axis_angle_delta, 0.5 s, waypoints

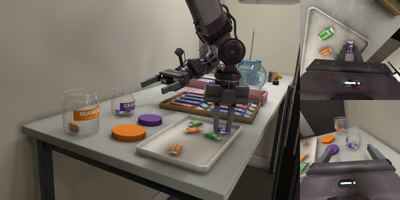R 378 -131 85, 75 61 -25, 63 -78 0, 110. L 180 71 21, 0 0 -100, -100 8 0, 23. Base. Camera 364 770 265, 3 -97 -24, -100 -4 3

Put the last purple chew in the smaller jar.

right position: 0.0 0.0 0.0; rotation: -0.96 0.26 0.06 0.1
left position: 4.4 -2.1 7.2; rotation: -0.04 0.01 -1.00 4.9; gripper: 2.1
base: 0.0 0.0 0.0
